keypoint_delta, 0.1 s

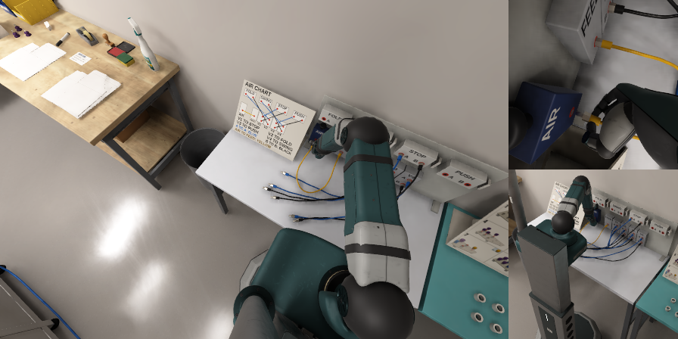R 288 931 595, -30 55 78, 50 79 -37, 2, tips 17 34 106, 18 57 107, 6 45 62. Base. Camera 1846, 0 90 44, 100 0 0

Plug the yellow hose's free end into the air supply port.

R504499505500506496495499500t503515492i503487493m500500501
